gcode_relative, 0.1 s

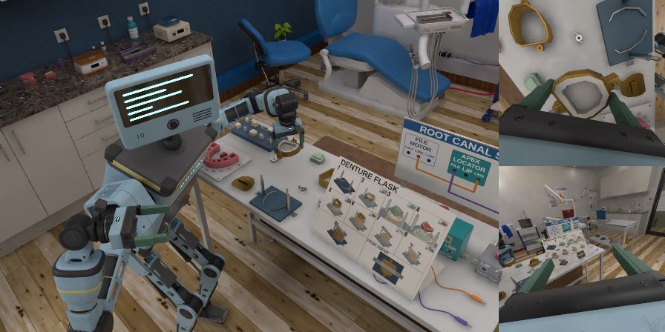R 325 -369 1275, 88 48 -7, 48 -86 13, 110. L 408 367 1013, 0 -1 -100, -84 -54 0, 99. Base. Camera 844 -921 1969, -35 72 -61, 93 37 -9

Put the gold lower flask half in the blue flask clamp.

T2 G91 G1 X-0.1 Y-21.6 Z-0.7 A0.0 B-0.1 C-1.1 S89.1
